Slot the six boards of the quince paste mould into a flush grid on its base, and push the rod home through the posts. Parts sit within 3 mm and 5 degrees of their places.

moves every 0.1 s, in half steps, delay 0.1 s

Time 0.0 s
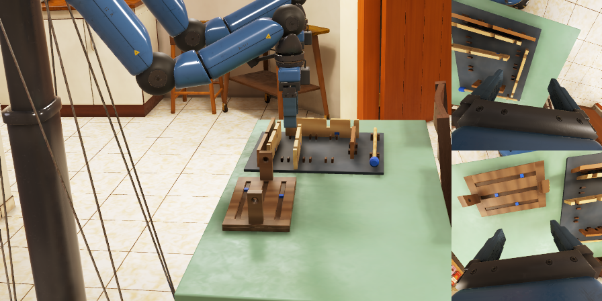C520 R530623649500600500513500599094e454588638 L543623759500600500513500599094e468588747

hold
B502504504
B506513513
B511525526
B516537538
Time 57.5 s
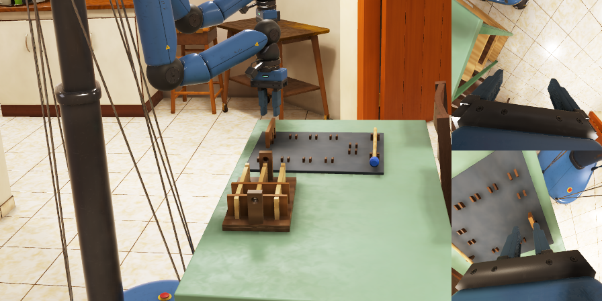C520 R522646736500600499408501538028e453601695 L527623861500600500475500597094e462588822

R508530600502470501500
R506540564502480501500
R502542528
R500528506502498499500
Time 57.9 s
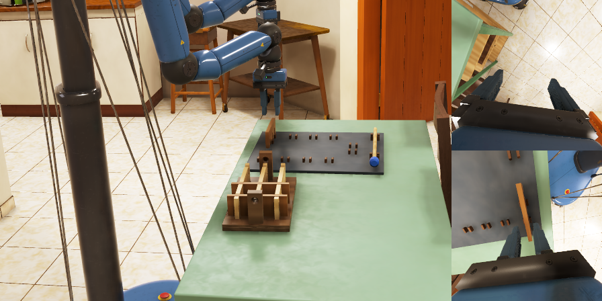C520 R523652754499600499402500520028e462600703 L527624862500600500475500597094e462588822

hold
hold
hold
hold
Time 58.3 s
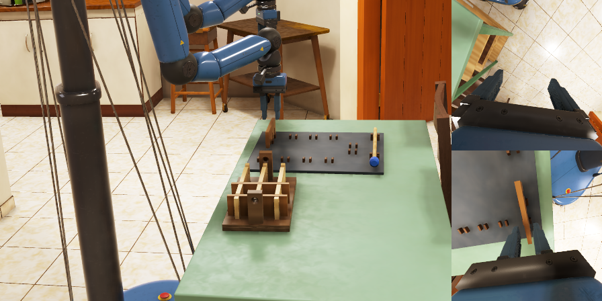C520 R523655754500600500402500520028e461600703 L527623861500600500475500597094e462588822

hold
R501500502
hold
hold
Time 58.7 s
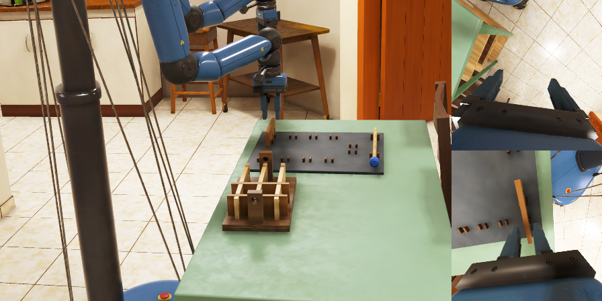C520 R523655754500600500402500520028e462600703 L527623861500600500475500597094e462588822

hold
R498516499
R498534499
R498538499
R500532500
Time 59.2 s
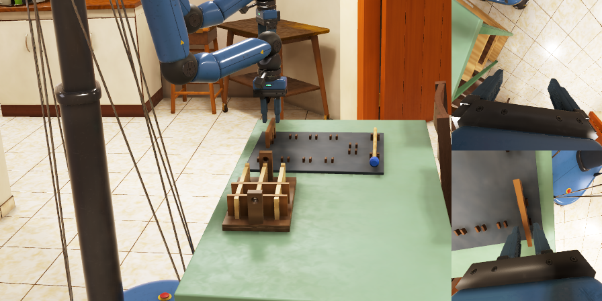C520 R523659754500600500402500520028e461600703 L527623861500600500475500597094e462588822

R500520500
hold
hold
R498498499500500500472
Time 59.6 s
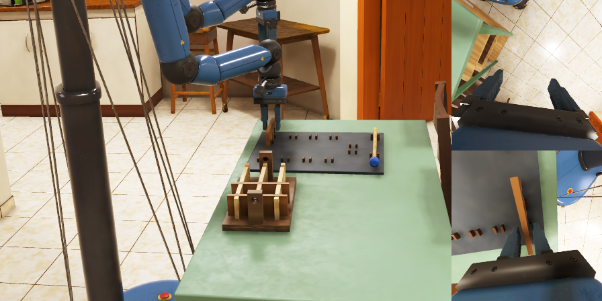C520 R523663754500600500402500520028e462600703 L527623861500600500475500597094e462588822

hold
hold
R500500500
hold
hold
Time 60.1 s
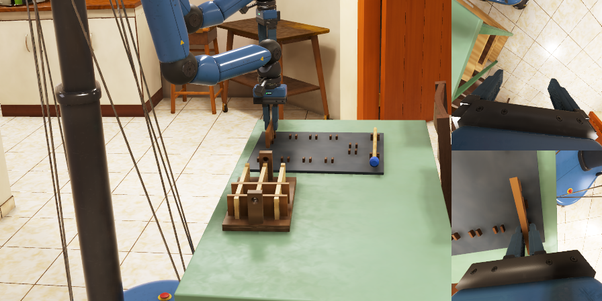C520 R523663754500600500402500520009e461600703 L527623861500600500475500597094e462588822

hold
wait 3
R500472500
R500440500
R499410498
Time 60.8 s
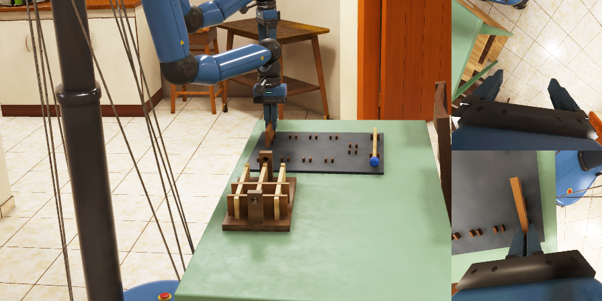C520 R523661754500600500402500520009e461600703 L527623861500600500475500597094e462588822

R500396487499506502500
R499412454499522502500
R498438416498538499500
R495468390498548499500
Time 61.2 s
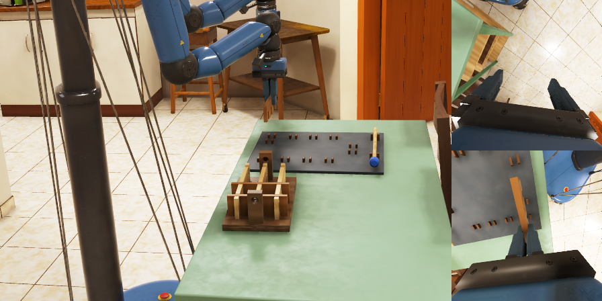C520 R523641750500600501404500527009e461600702 L527623861500600500475500597094e462588822

R494490377500554500500
R494500373501556498500
R493500375499556498500
R495500376498558499500
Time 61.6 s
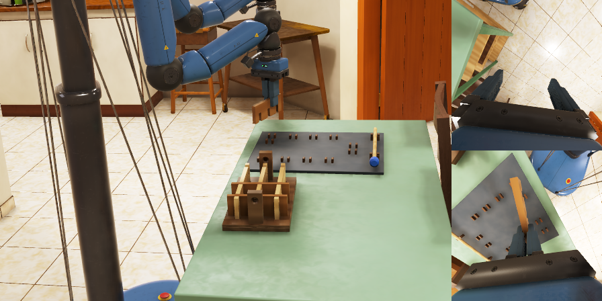C520 R522637725501600501421500562009e451601694 L527623861500600500475500597094e462588822

R495500376498558501500
R495500376498556501500
R495500376498556499500
R494500373498558499500
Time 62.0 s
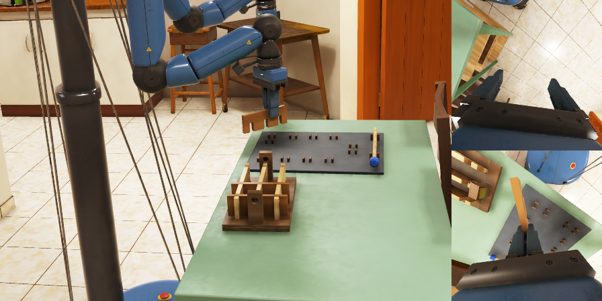C520 R521636698501600501454500589009e444601692 L527623861500600500475500597094e462588822

R494500373498558499500
R494502377498556501500
R494506386498550501500
R495516417499538502500
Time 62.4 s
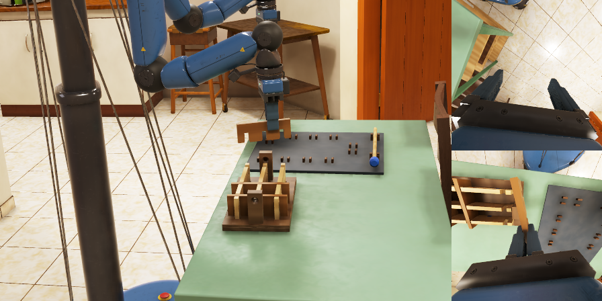C520 R520636671502600500495500600009e446601693 L527623861500600500475500597094e462588822

R496524451499524504500
R499518477
R500506494500502500500
hold
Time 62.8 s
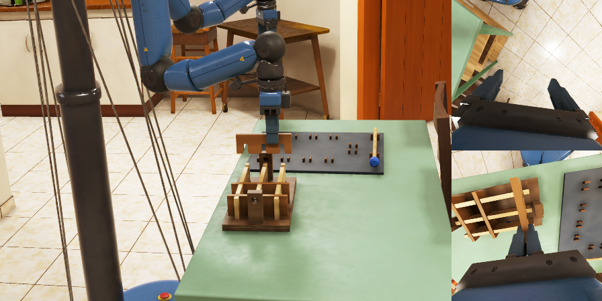C520 R519640658500600500514500599009e449601692 L527623861500600500475500597094e462588822

R498500499
R498504499
R498518499
R499534498
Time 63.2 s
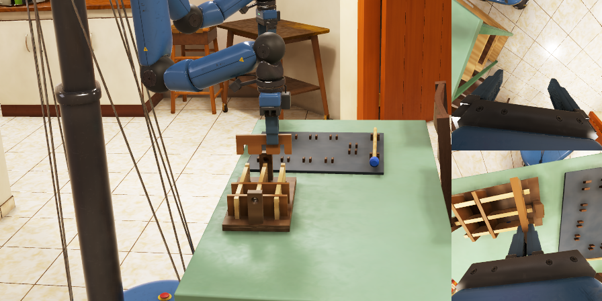C520 R519641658500600500514500599009e449601692 L527623861500600500475500597094e462588822

R501542498498502499500
R500544500
R500538500
R500530500
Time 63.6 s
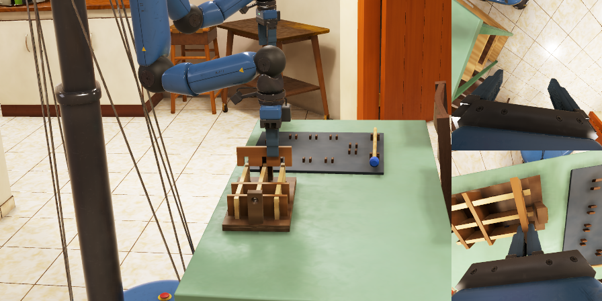C520 R519649658500600499515501599009e448601693 L527623861500600500475500597094e462588822

R498516499
hold
R500498500
hold
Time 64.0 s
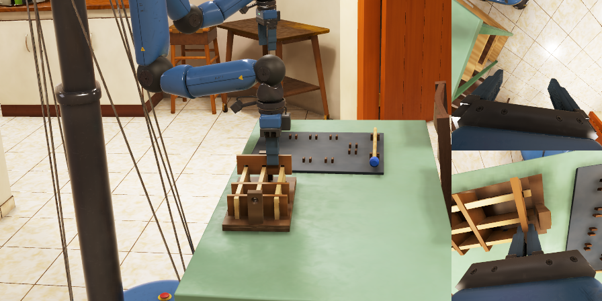C520 R519654658500600499515501599009e447601693 L527623861500600500475500597094e462588822

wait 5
R499502498
R501506498502498501500
R500508500
R500508500
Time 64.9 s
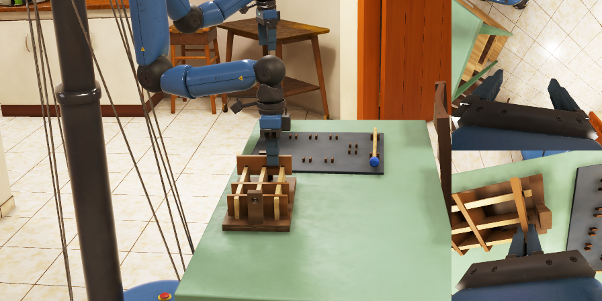C520 R519654658500600500515500599009e447601693 L527623861500600500475500597094e462588822

R500510500
R500510500
R500510500
R498508499
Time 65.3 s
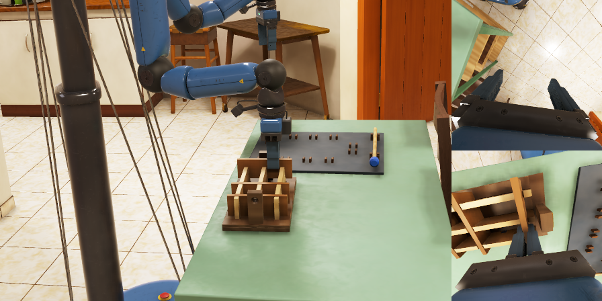C520 R519656658500600500514500599009e448601693 L527623861500600500475500597094e462588822

R498508499
R500510500
R500510500
R500508500
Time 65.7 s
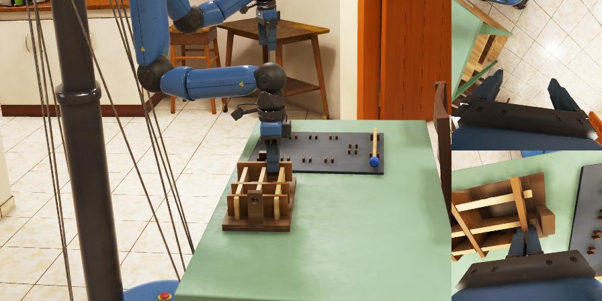C520 R519659658500600500514500599009e447601693 L527623861500600500475500597094e462588822

R500508500
R500510500
R500508500
hold
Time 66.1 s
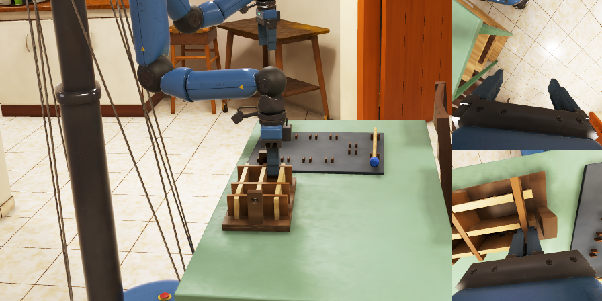C520 R519661658500600500514500599009e447601693 L527623861500600500475500597094e462588822

hold
hold
R500500500
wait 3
R500500500500500500510
R500500500500500500506
hold
hold
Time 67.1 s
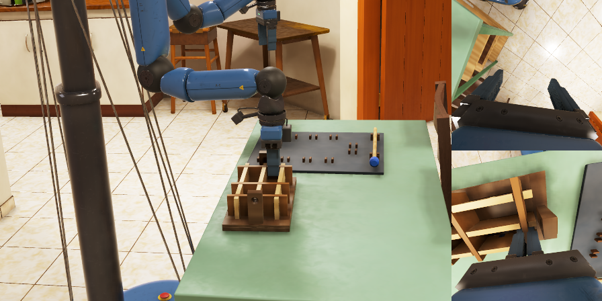C520 R519661658500600500514500599009e447601693 L527623861500600500475500597094e462588822

hold
hold
R501492498
R499472498
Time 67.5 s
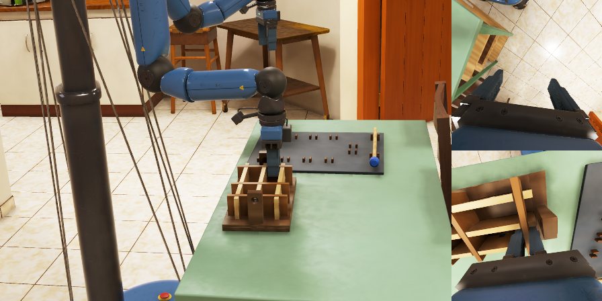C520 R519661658500600500514500599015e447601693 L527623861500600500475500597094e462588822

R498452499
R498440499
R512438503500508500500
R544448515500530500500
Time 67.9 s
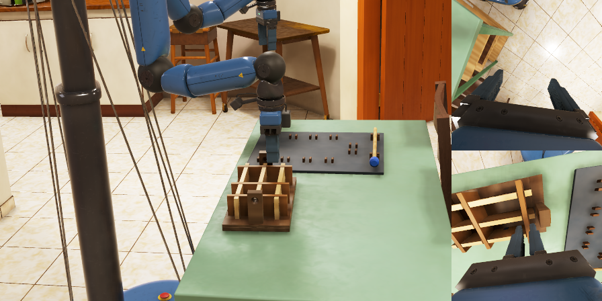C520 R519650658500600500515500599015e448601693 L527623861500600500475500597094e462588822

R574464526502552501500
R597486533502566501500
R608502536502574499527
R612506537503578497500
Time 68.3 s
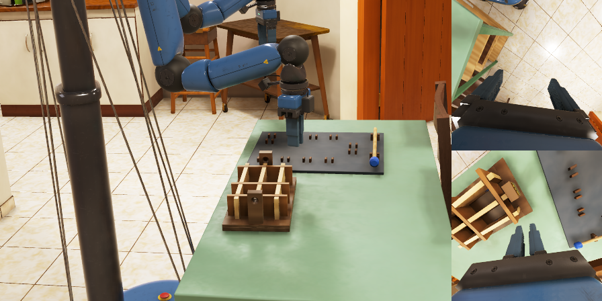C520 R536644664500600501554499584015e460601689 L527623861500600500475500597094e462588822

R612504539503578497500
R610502538503578497500
R610504537501578496500
R610504537499578496500
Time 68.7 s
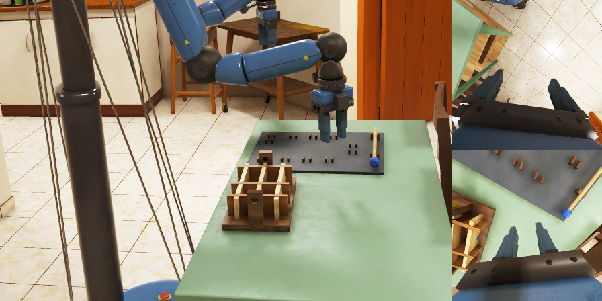C520 R561645672502600502592497540042e479596686 L527623861500600500475500597094e462588822

R607512534500574494500
R595534530502566494500
R574550524501552496500
R540554512499528498500
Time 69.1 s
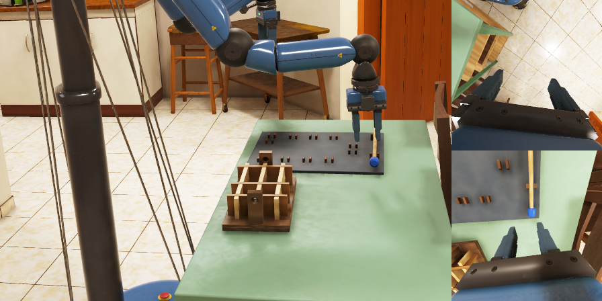C520 R583650679505600500599495488042e499586687 L527623861500600500475500597094e462588822

R510546503499510498500
R497526497501502498500
R497506497
hold
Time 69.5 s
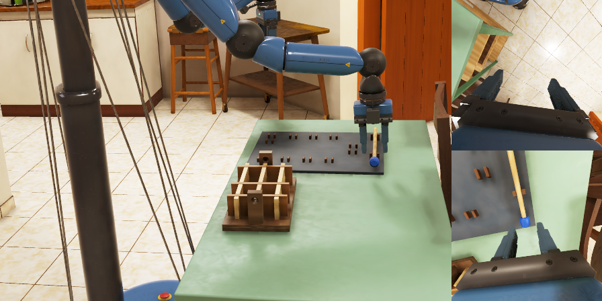C520 R586658680505600499598494480042e505581688 L527623861500600500475500597094e462588822

hold
R500502500
hold
R500510500
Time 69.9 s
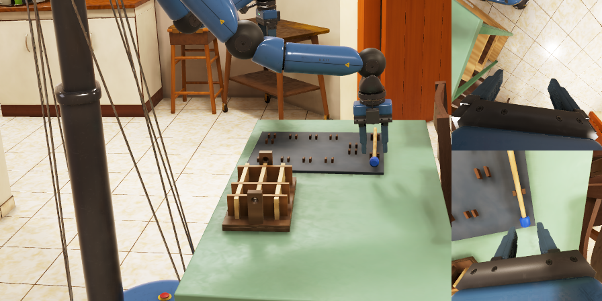C520 R586658680506600499598494480042e505581688 L527623861500600500475500597094e462588822

R500520500
R500528500
R500530500
R500530500
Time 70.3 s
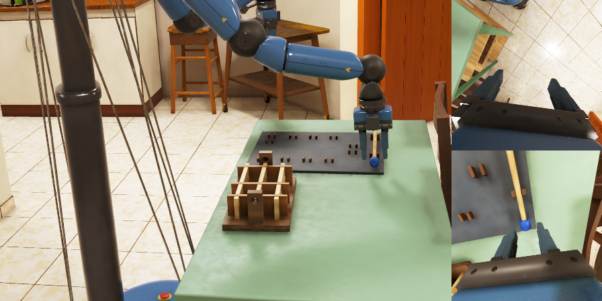C520 R586663680506600499598494480042e507580688 L527623861500600500475500597094e462588822

R500528500
R500518500
hold
hold
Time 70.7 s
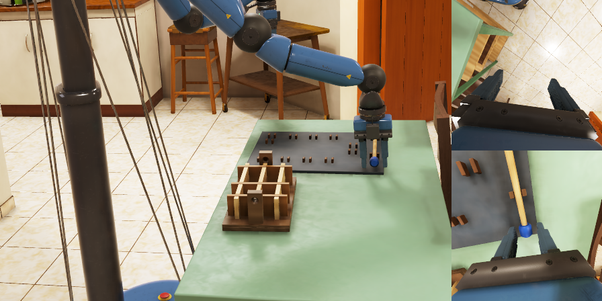C520 R586668680506600499598494480042e510577687 L528623861500600500475500597094e462588822

R500498500500500500460
R500500500500500500460
R500500500500500500460
hold
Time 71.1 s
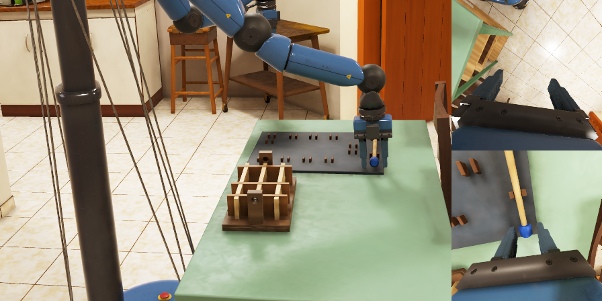C520 R586668680506600499598494480042e510577687 L527623861500600500475500597094e462588822

R500498500500500500469
hold
hold
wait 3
R500480500
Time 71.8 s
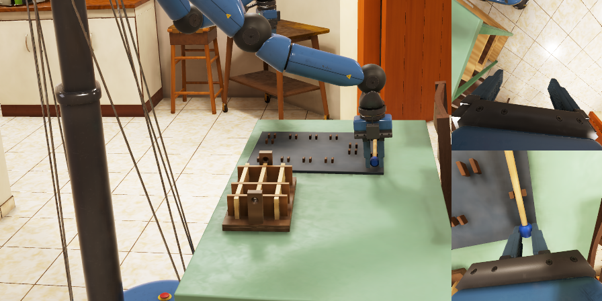C520 R586668680506600499598494480022e510577687 L527623861500600500475500597094e462588822

R500456500
R498432499
R497414495
R492416477
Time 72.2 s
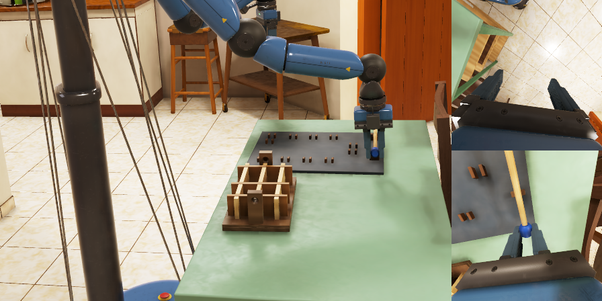C520 R586659680506600499598494480022e505581688 L528623861500600500475500597094e462588822

R486430454
R480458434
R479486423
R483498437
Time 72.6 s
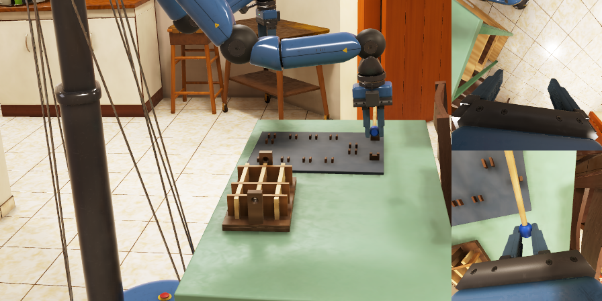C520 R584644671506600499598494480022e501584684 L527623861500600500475500597094e462588822

R488500457
R494500479
hold
R500498500
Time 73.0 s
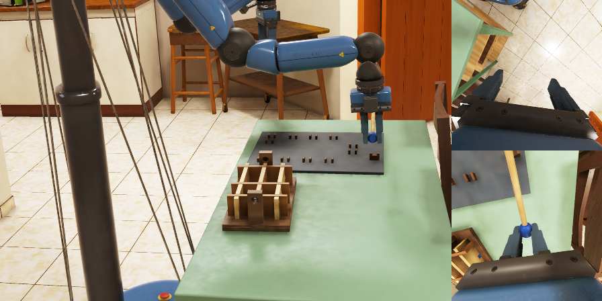C520 R581644661506600499598494480022e500585680 L527623861500600500475500597094e462588822

hold
hold
B498495493
B494487482
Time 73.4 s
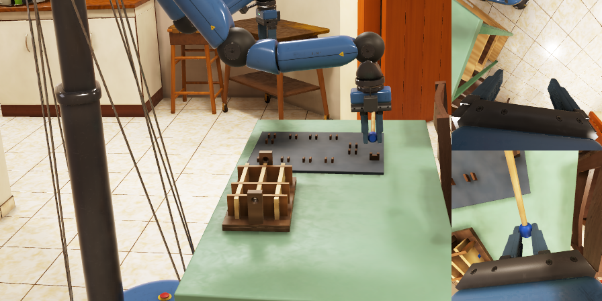C520 R581644661506600499598494480022e500584680 L527623861500600500475500597094e462588822

B490479470
B486471460
B483464451
B480460445
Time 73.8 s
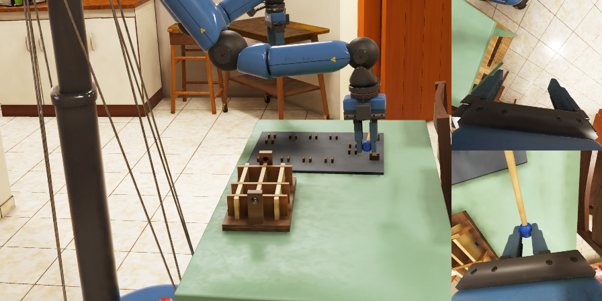C520 R572644640505600498596494472022e493584664 L536624844500600499483501599094e467588808

B479459441
B479458439
B479459441
B481462446
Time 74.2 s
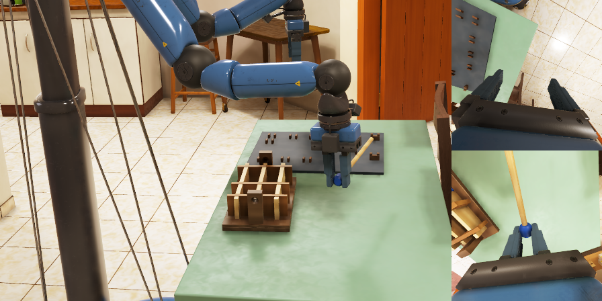C520 R546645591505600498589495455022e473584632 L547623798500600500501500600094e474588778

B483467452
B487473459
B490480470
B495488483
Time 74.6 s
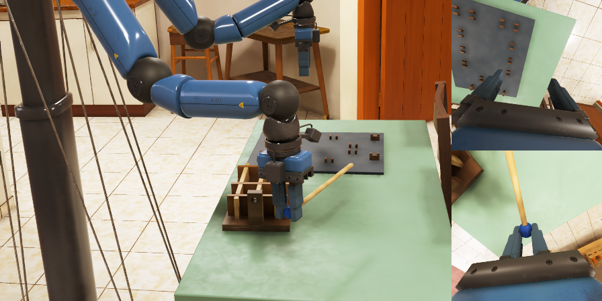C520 R518644557505600497581494442022e452584608 L550623761500600500516500599094e475588752

hold
hold
hold
hold
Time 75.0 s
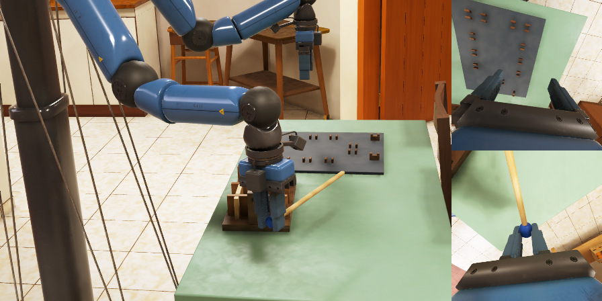C520 R512644551505600497580494440022e447584604 L550623755500600500519500598094e474588747

hold
hold
L485500470501486496460 B500500500
L477508445499468494460
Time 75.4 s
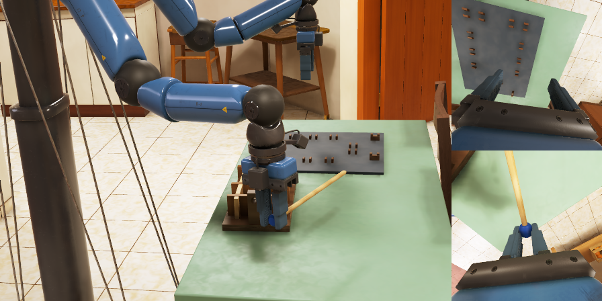C520 R513644552504600496580494440022e448584604 L551624756500600500519500598094e475588748

L467516420497452496460
L457520399498442498500
L452520388498438500500
L449518385496436501460
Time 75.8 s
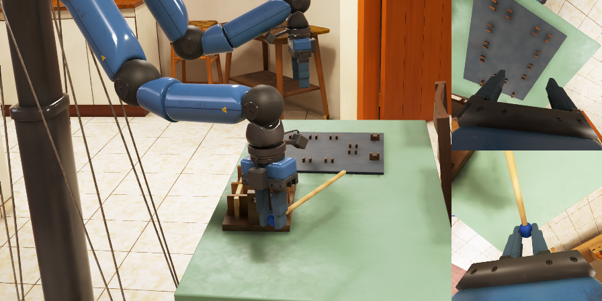C520 R513644552504600496580494440022e448584604 L544626738503600500485500599079e466593741

L449518385496434503460
R497500496500498500500 L449518385499434504460
R488498486500490500500 L449518387499434504460
R473496468500478500500 L452520388498434502460
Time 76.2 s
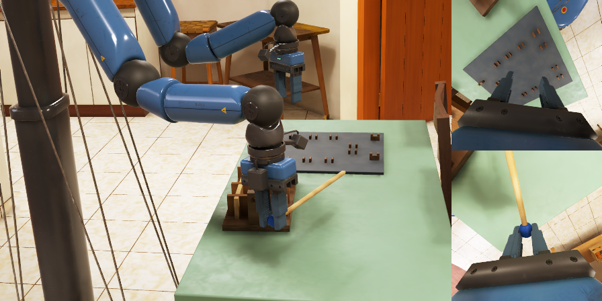C520 R513644551505600497580494440022e448584604 L534630716502600500445501584054e458595734

R455496448500466500500 L452520388498434502461
R445496434500458500500 L449520387498436500500
R440498429500456500500 L452526390500438500500
R443504432500458500500 L458536403500444500500
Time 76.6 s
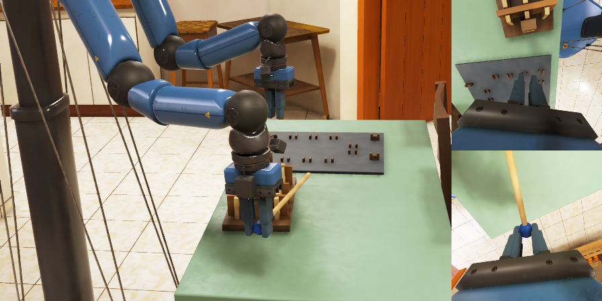C520 R504643541505600498592494461022e444584599 L522635688501600501409500542009e454596727

R460514452500468500500 L474544439498464500500
R477522473500480500500 L490544475498484500500
R491514491 L499528496
L502508502
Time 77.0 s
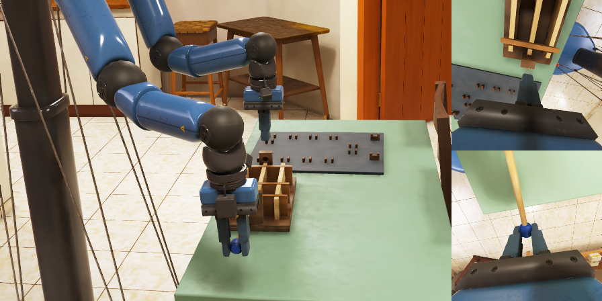C520 R494647529506600500599494485022e442582593 L515644673500600501401500515000e453595722

R500498502
hold
hold
hold
